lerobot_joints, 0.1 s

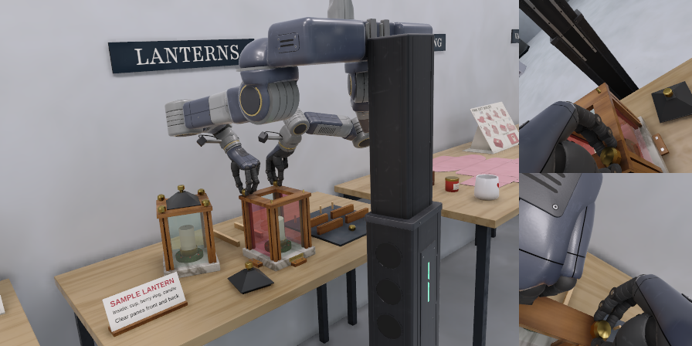R joints 51 54 -102 125 16 -101 86, 399 -149 225, 0 2 -100, 94 -33 0, 16, tips 14 31 124, 24 62 125, 5 62 125, -10 43 56, -22 42 51. L joints -3 81 -96 51 116 -102 -126, 422 -22 225, -1 0 -100, 100 -2 -1, 16, tips 16 -31 124, 24 -62 125, 6 -62 125, -10 -42 56, -22 -42 51. Torso joints 694. Base. Camera -525 884 591, 68 -70 -23, -73 -68 -8
{"right_j1.pos": 51.0, "right_j2.pos": 53.8, "right_j3.pos": -102.0, "right_j4.pos": 125.3, "right_j5.pos": 15.8, "right_j6.pos": -100.9, "right_j7.pos": 86.4, "right_grip.pos": 17, "right_thumb_x.pos": 14.1, "right_thumb_y.pos": 31.1, "right_thumb_z.pos": 124.1, "right_index_x.pos": 24.4, "right_index_y.pos": 61.9, "right_index_z.pos": 125.1, "right_middle_x.pos": 5.4, "right_middle_y.pos": 62.3, "right_middle_z.pos": 125.0, "right_ring_x.pos": -10.1, "right_ring_y.pos": 43.3, "right_ring_z.pos": 55.7, "right_little_x.pos": -21.8, "right_little_y.pos": 41.5, "right_little_z.pos": 51.0, "left_j1.pos": -3.0, "left_j2.pos": 80.6, "left_j3.pos": -96.0, "left_j4.pos": 50.8, "left_j5.pos": 116.1, "left_j6.pos": -101.9, "left_j7.pos": -126.4, "left_grip.pos": 16, "left_thumb_x.pos": 16.2, "left_thumb_y.pos": -31.3, "left_thumb_z.pos": 124.0, "left_index_x.pos": 24.5, "left_index_y.pos": -62.5, "left_index_z.pos": 125.0, "left_middle_x.pos": 5.9, "left_middle_y.pos": -61.5, "left_middle_z.pos": 125.1, "left_ring_x.pos": -10.1, "left_ring_y.pos": -42.1, "left_ring_z.pos": 56.2, "left_little_x.pos": -21.8, "left_little_y.pos": -41.6, "left_little_z.pos": 51.0, "t1.pos": 694.3, "forward.pos": 0.0, "left.pos": 0.0, "turn_left.pos": 0.0}

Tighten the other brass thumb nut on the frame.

{"right_j1.pos": 46.5, "right_j2.pos": 51.5, "right_j3.pos": -99.4, "right_j4.pos": 123.5, "right_j5.pos": 13.9, "right_j6.pos": -107.8, "right_j7.pos": 91.4, "right_grip.pos": 1, "right_thumb_x.pos": 16.9, "right_thumb_y.pos": 46.7, "right_thumb_z.pos": 119.0, "right_index_x.pos": 22.8, "right_index_y.pos": 55.5, "right_index_z.pos": 122.9, "right_middle_x.pos": 5.4, "right_middle_y.pos": 54.6, "right_middle_z.pos": 122.0, "right_ring_x.pos": -10.2, "right_ring_y.pos": 43.6, "right_ring_z.pos": 55.5, "right_little_x.pos": -21.0, "right_little_y.pos": 40.6, "right_little_z.pos": 51.8, "left_j1.pos": -4.9, "left_j2.pos": 81.1, "left_j3.pos": -96.6, "left_j4.pos": 49.9, "left_j5.pos": 114.7, "left_j6.pos": -104.0, "left_j7.pos": -131.6, "left_grip.pos": 1, "left_thumb_x.pos": 16.3, "left_thumb_y.pos": -47.3, "left_thumb_z.pos": 118.7, "left_index_x.pos": 22.7, "left_index_y.pos": -54.7, "left_index_z.pos": 122.7, "left_middle_x.pos": 5.8, "left_middle_y.pos": -54.0, "left_middle_z.pos": 122.0, "left_ring_x.pos": -10.2, "left_ring_y.pos": -42.3, "left_ring_z.pos": 56.0, "left_little_x.pos": -21.3, "left_little_y.pos": -41.2, "left_little_z.pos": 51.6, "t1.pos": 694.7, "forward.pos": 0.0, "left.pos": 0.1, "turn_left.pos": 0.0}
